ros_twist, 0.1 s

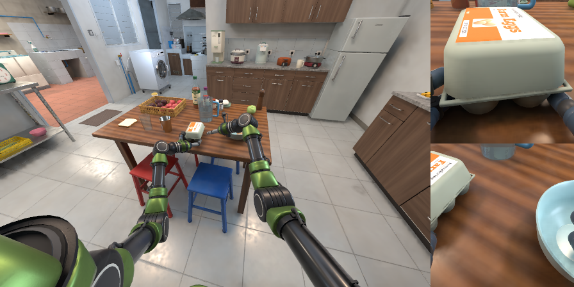R 830 160 96, 72 41 -57, 55 -83 10, 126, tips 0 -75 145, 12 74 147, -12 74 147. L 803 334 18, 96 -6 -27, -8 -99 -8, 89, tips 0 53 145, 12 -58 146, -12 -50 147. Head 13 38. Camera 119 21 555, 77 18 -61, 23 -97 0

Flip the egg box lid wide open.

right_twist: {linear: {x: -0.038, y: 0.160, z: -0.036}, angular: {x: -0.02, y: -0.31, z: 0.10}}
right_gripper: {position: 0.126}
right_thumb: {thumb_x: 0.000, thumb_y: 0.000, thumb_z: 0.000}
right_index: {index_x: 0.000, index_y: 0.000, index_z: 0.000}
right_middle: {middle_x: 0.000, middle_y: 0.000, middle_z: 0.000}
left_twist: {linear: {x: 0.000, y: 0.000, z: 0.000}, angular: {x: 0.00, y: 0.00, z: 0.00}}
left_gripper: {position: 0.075}
left_thumb: {thumb_x: 0.000, thumb_y: 0.000, thumb_z: 0.000}
left_index: {index_x: 0.000, index_y: 0.000, index_z: 0.000}
left_middle: {middle_x: 0.000, middle_y: 0.000, middle_z: 0.000}
head: {pan: 0.00, tilt: 0.00}
